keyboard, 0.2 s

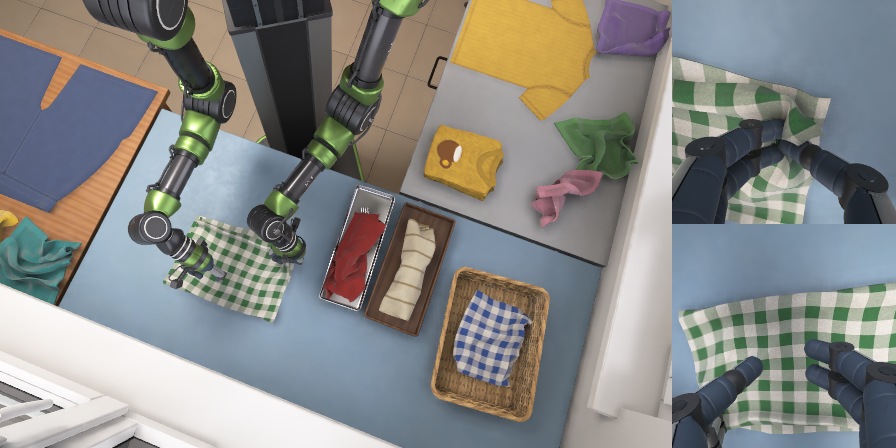R -324 1144 136, 7 97 -23, -93 15 35, 34, tips 0 -26 145, 12 25 147, -12 25 147. L -138 1241 193, -21 97 -11, 93 16 -34, 0, tips 0 6 142, 12 -6 144, -12 -6 144. Base. Camera 1268, 1 97 23, 100 -1 0

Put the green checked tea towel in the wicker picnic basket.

R> d23 f10 s21 i3 j1 L> a1 r2 w1 k2 q1 j3
